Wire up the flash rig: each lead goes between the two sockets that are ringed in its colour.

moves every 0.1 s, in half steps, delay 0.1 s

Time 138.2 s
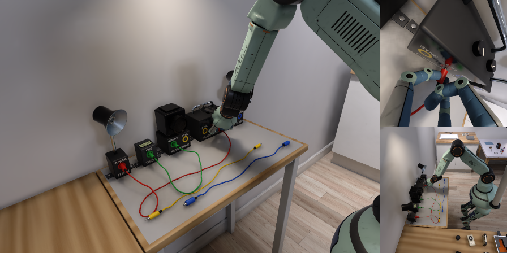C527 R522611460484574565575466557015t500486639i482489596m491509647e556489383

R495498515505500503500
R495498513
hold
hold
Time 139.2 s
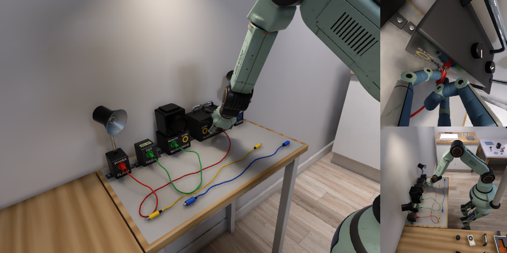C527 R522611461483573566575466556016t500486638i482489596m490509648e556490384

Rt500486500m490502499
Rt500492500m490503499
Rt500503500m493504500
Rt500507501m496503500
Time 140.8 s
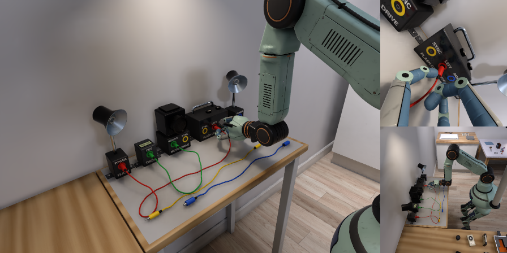C527 R526606451445524580565452559029t500479640i482489596m477513646e560506398

hold
hold
hold
Rt500504500i501501510m502499500
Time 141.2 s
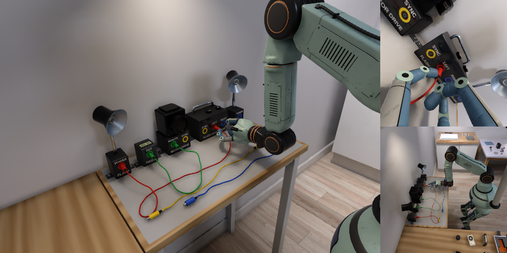C527 R526606450441517579564451559029t500479640i482489596m477513646e561508399

Ri505503514
Ri508505517
Ri509506516
Ri511507515
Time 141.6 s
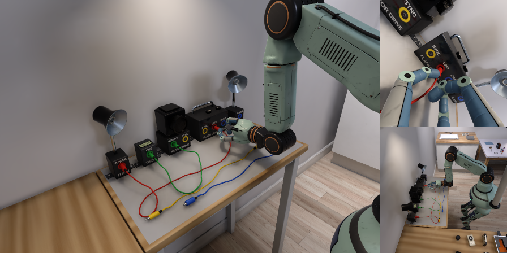C527 R526606451441517579564451559021t500483640i488492611m479512646e561508399

Ri512507515
Ri513508514
Ri515508513
Ri513508511
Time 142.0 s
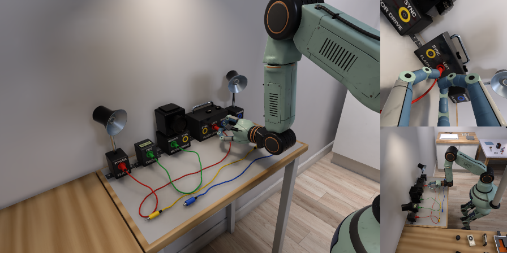C527 R526606451441517579564451559013t500483640i501501629m479512646e561508399

Ri511506508
Ri508504507
Rt500499501i506503506
R502504500t500476507i508505508m504498500
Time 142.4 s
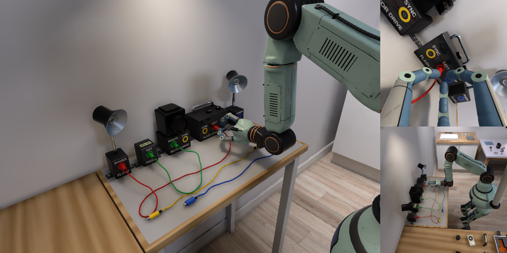C527 R526606451441517579564451559022t500483641i514508640m479512646e561508399

R507524505t500466506i505503506
R512542508500498500500t500483503i502501503m504498500
R509534506t500505500i497499501m504498500
R503516503t500505500i496498500m504498500
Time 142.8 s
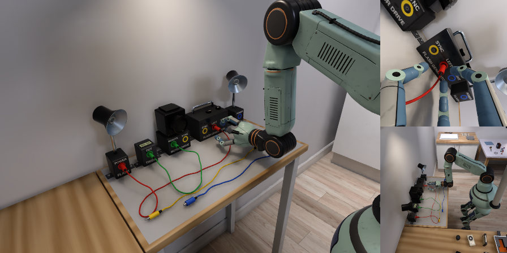C527 R528611452441517579564451559041t500457647i520511646m483510646e562514403

Rt500505500i496498500m504498500
R500502500t500505500i496497500m504497500
Ri496497500m504497500
Rt500505500i496498500m504497500
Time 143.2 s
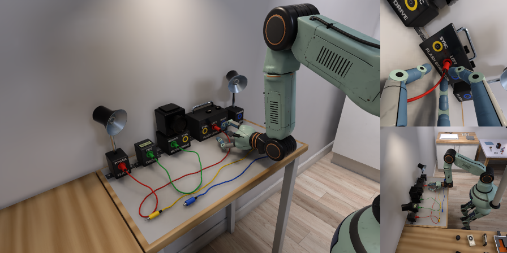C527 R528613452441517578564451559030t500465647i516509647m487508647e562515403

Rt500505500i495498500m505498500
Rt500505500i495498500m505498500
R498500502t500505500i496497500m505498500
Rt500505500i495497500m505497500
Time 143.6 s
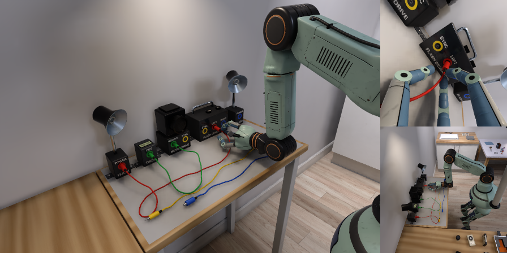C527 R528613452441517579564451559016t500473647i510506647m492505647e562515403

R498498502t500505500i495497500m505497500
R497496503t500505500i495497500m505497500
R497494505t500505500i494497499m506497499
R497494505t500506500i493497499
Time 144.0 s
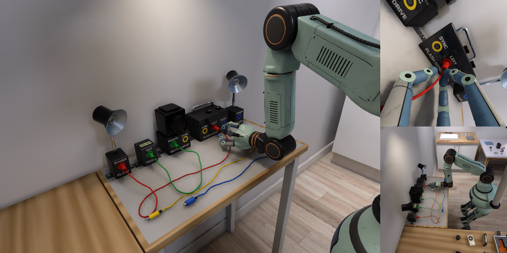C527 R528612452441517579564451559007t500479647i508503648m495502648e562514403

R495496507t500506500i493497498
R493498508t500506500
R492498510t500506500
R490500512t500506500
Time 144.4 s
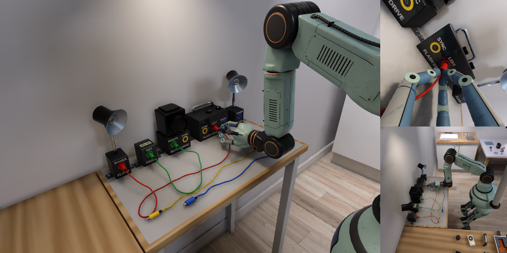C527 R527611454441518578564451559002t500484647i506502649m494501649e562513403

R491500514t500513493i479490486m521490486
R489500517t500524484i467482471m533481470
Rt500533476i459477455m541476454
Ri459478456
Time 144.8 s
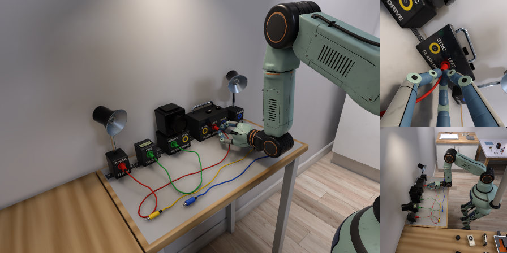C527 R526611454440518578564451559000t500487646i504501648m496501648e562513402

Rt500532478i460478457m540478456
Rt500529482i463480464m537480463
Rt500525485i466482470m534482469
R493500516t500522488i470484476m530484475
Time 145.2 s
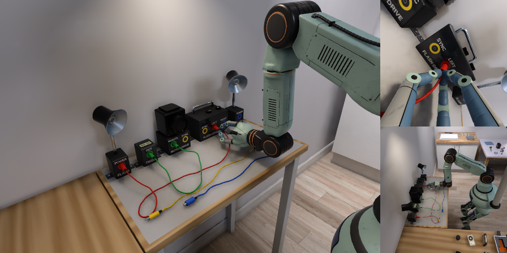C527 R526611454440518578563451560000t500487646i504501647m496501648e562513402

R494498518t500518491i474486481m526486481
R492498518t500515493i478488485m522488484
R490500519t500516492i477488484m523488483
R490500519t500517491i476487482m524487481
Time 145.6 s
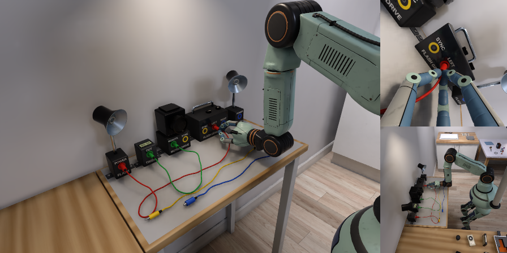C527 R526611455440518578563451560000t500486647i504501648m496501649e562513402

Rt500518490i475487481m526486480
Rt500519490i474486480m526486479
Rt500520489i473486479m527485478
R492500510
R493500508t500514493i481491486m519490485
R495500505t500503497i499501495m501500494
